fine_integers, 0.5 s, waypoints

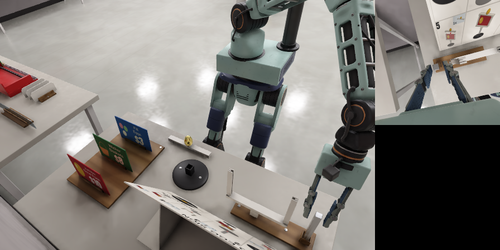R 518 424 894, 34 -1 -94, -1 -100 1, 36. Base. Camera 931 354 1513, -58 -46 -68, -55 83 -8
51805,42381,89398,30883,-98,5376,3617,0,0,0

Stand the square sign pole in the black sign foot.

52502,42364,87438,30909,-84,5413,3616,-20,4,0
